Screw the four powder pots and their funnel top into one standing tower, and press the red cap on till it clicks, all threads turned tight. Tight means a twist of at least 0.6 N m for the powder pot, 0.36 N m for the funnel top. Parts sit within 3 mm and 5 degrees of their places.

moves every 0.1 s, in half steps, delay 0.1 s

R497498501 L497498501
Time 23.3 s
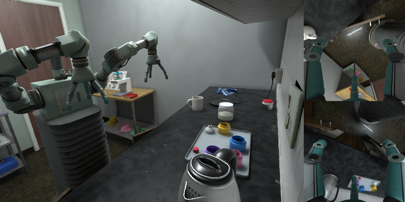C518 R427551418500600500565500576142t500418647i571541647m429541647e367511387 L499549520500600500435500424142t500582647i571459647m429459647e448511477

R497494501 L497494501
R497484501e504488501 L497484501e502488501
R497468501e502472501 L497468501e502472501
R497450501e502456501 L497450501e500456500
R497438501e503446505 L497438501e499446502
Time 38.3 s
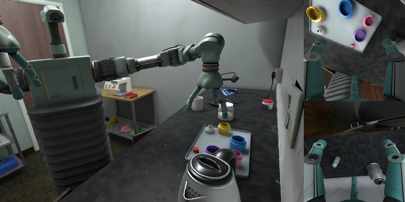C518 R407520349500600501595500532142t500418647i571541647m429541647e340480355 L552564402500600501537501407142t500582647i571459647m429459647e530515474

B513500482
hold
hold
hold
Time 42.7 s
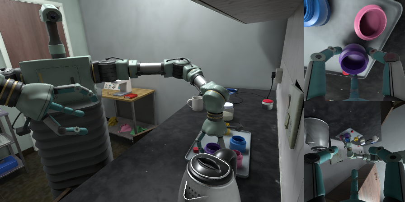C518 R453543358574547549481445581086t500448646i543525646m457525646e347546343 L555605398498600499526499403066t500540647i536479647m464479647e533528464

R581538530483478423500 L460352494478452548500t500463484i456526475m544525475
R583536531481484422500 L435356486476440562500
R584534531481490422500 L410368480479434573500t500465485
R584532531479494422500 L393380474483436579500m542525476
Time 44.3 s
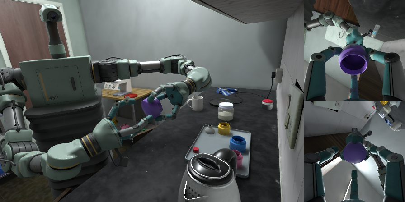C518 R486552371581476554448513584087t500448646i544526646m456526646e377582372 L495549378419524446549577460063t500538646i535479646m465480646e531526479

hold
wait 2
R496496501
R493494502 L496498501
hold
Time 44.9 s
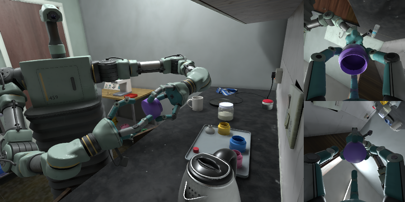C518 R486552371581476554448513584087t500448646i544526646m456526646e377582372 L495549378419524446550577460063t500538646i535479646m465480646e531526479

hold
hold
L491498495
L482500490
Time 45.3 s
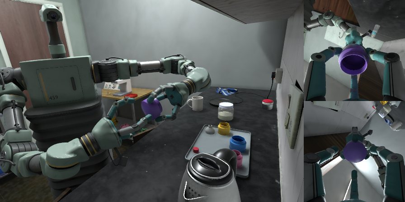C518 R485552371581476554448513584087t500448646i544526646m456526646e377582372 L495549378419524446550577460063t500538646i535479646m465480646e531526479

L469502479500502500500
L460506475
L459506476499502502500
Rt500504500i496498500m504498500 L468504483i458527475m542524476
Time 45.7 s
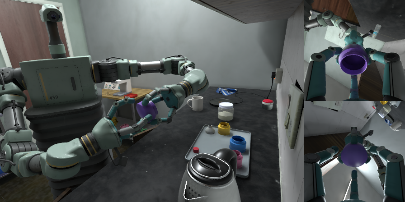C518 R485552371581476554448513584087t500448646i544526646m456526646e377582372 L490550374419524447549577459063t500538646i535479646m465480646e532526476

Rt500505500 L480502491
R497496503502500501500t500505500i496497500m504497500 L490498497502498501500
Rt500505500i496497500m504497500
R497496503504500501500t500505500i496497500m504497500 Lt500473490i466521484m533519485
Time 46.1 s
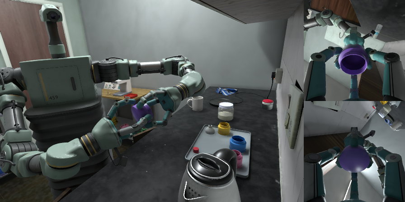C518 R485552371581476554448512584078t500453646i541523646m459523646e377582372 L487551372418523447548578460063t500538646i536480646m466479646e532527473

Rt500505500i496498500m504498500 L499496502502500501500t500491498i487508497m512507497
Rt500505500i496498500m504498500 L499496502504500501500t500501500i501500500m499500500
Rt500505500i496498500m504498500 Lt500502500i502499500m498499500
Rt500499500i496498500m504498500 L503496505503498503500t500503500i502499500m498499500
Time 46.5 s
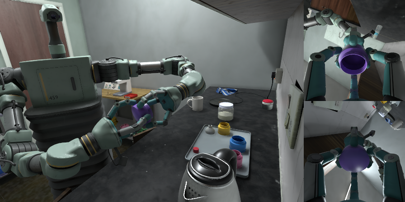C518 R485552371581476553448511585068t500458647i537521647m464521647e377582372 L488551372418524447548579461068t500540646i538479646m464478646e532527473

Rt500506499i492495499m508496499 L518490516t500503500i502498500m497498500
R497496503498500499500t500521494i475486491m525486491 L543488530504498499500t500506500i503498500m496498500
R497496503489502494500t500534487i461478480m538478480 L583492550516498488500t500504500i502499500m497499500
R497496503477506486500t500537485i457476475m542475475 L617502561532494479500
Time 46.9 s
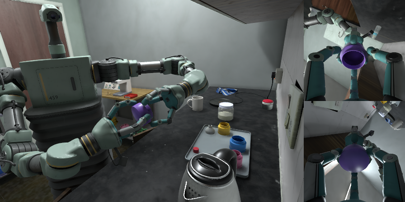C518 R485552371581476553448511584064t500459646i535520646m466520646e377582372 L492550375419524447548580463075t500545646i540477646m461477646e532527476

R497498501459512472500 L641522564547490471500t500501500
R496498501443516461500t500535486i459475476 L647542560555486467500
R497498501432520455500 L648554556557484466500
R497498501429522454500 L649558552556482463500
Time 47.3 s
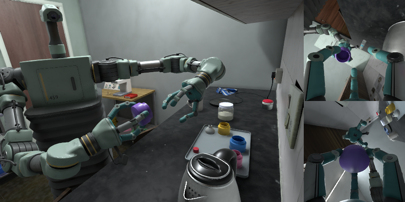C518 R485552371581476554458541581063t500460646i534520646m466520646e377582372 L518556386428551453563577489076t500546646i540477646m460477646e531525480

R497496501427522452500 L649558552555478461500
R497496503427520452500 L649558552553476460500
R497496503427520452500 L649560554551474458500
R497496503427522452500e508498502 L647562553549472457500e506490435
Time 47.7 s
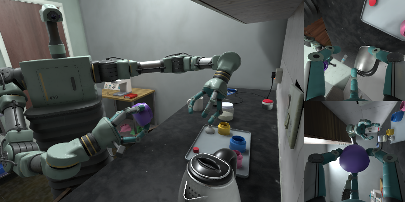C518 R486552371581476554490584553063t500460646i534520646m466520646e378583373 L549569397452581468579557525077t500546646i540477646m460477646e533525471

R497496503427522452500 L647564553548472455500
R495496503427522452500 L645566553544470453500
R495498503427520452500 L633580549542470453500
R497498501431520455500 L617592542539470451500
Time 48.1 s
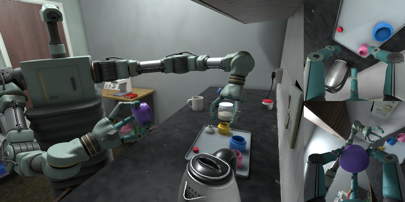C518 R485552371581476554518597516063t500460646i534520646m466520646e378583373 L572580405476596484583529548077t500546646i540477646m460477646e533523464

R497498501443516463500e512498508 L579592528530478459500
R497496503459512472500 L541576515520484471500
R497496503478506484500 L513546506509492484500
L499520502
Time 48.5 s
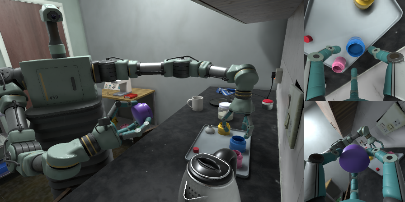C518 R486552371581476554539590482063t500460646i534520646m466520646e379583374 L587596410498600499578502562077t500546646i540477646m460477646e533527456

hold
Rm541474476
hold
L497498501
L497508503
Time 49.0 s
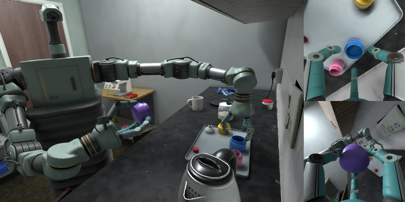C518 R486552371581476554540589480063t500460646i534520646m466520646e379583375 L587597410500600500578500563077t500546646i540477646m460477646e533528456

L496522505
L495544503
L495560503
L496558501501500498500
